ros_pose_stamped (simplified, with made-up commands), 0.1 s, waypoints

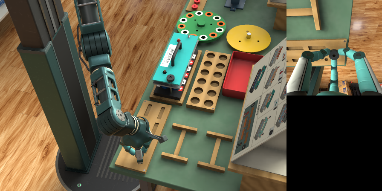R 310 -342 51, 0 0 -100, -62 -78 0, 23, tips 0 -21 152, 17 10 152, -16 9 152. Base. Camera 563 -1014 1114, -21 64 -74, 97 22 -8
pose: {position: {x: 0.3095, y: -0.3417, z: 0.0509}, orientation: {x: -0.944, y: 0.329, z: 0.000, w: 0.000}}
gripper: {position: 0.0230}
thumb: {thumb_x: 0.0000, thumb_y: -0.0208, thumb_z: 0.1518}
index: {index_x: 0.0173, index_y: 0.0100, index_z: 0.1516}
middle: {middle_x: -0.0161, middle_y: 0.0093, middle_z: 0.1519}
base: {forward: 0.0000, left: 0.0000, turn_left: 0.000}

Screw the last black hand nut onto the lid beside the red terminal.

pose: {position: {x: 0.3207, y: -0.2673, z: 0.0824}, orientation: {x: -0.949, y: 0.316, z: 0.001, w: 0.002}}
gripper: {position: 0.0087}
thumb: {thumb_x: 0.0000, thumb_y: -0.0088, thumb_z: 0.1468}
index: {index_x: 0.0023, index_y: 0.0010, index_z: 0.1446}
middle: {middle_x: -0.0011, middle_y: 0.0003, middle_z: 0.1438}
base: {forward: 0.0000, left: -0.0001, turn_left: 0.000}
